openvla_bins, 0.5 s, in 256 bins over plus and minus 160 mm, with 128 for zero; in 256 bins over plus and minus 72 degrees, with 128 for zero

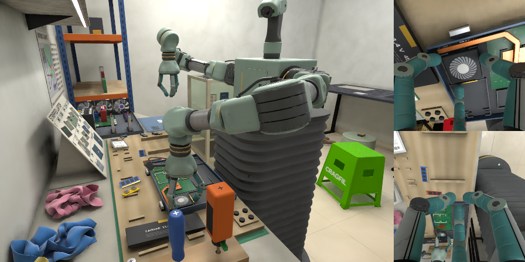R -124 -174 1068, 0 94 33, 99 3 -11, 14, tips 0 -15 147, 13 8 147, -13 7 146. L -48 203 694, -1 95 31, -61 -26 75, 69, tips 0 43 147, 35 -20 146, -37 -22 147. Base. Camera 467, 0 -94 -33

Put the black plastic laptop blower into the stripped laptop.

128 128 128 128 128 128 25 128 128 128 128 128 128 128 128 128 128 121 125 128 128 128 129 128 128 128 128 127 128 128 128 128 128 128 128
